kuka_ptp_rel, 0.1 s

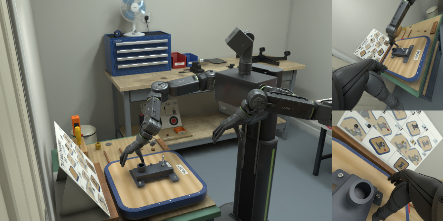R joints 85 23 -103 75 51 -70 89, 653 -127 122, 0 0 -100, 91 -42 0, 81, tips 12 -9 103, 18 88 105, 3 89 105, -10 88 103, -23 83 88. L joints 126 79 -109 123 105 -63 0, 431 252 330, 0 0 -100, -71 70 0, 81, tips 13 10 103, 18 -89 104, 3 -90 105, -11 -90 102, -24 -88 86. Torso joints 728. Base. Camera 1275 1001 890, -55 -75 -36, -81 59 -1

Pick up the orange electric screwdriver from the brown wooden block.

R: PTP_REL {A1 0.25, A2 1.64, A3 0.05, A4 1.56, A5 -0.13, A6 -0.03, A7 -0.15}
R: GRIP(67.0)
R: SET_index({index_x 0.0, index_y -4.4, index_z 0.2})
R: SET_middle({middle_x 0.0, middle_y -3.4, middle_z 0.0})
R: SET_ring({ring_x -0.1, ring_y -1.7, ring_z -0.6})
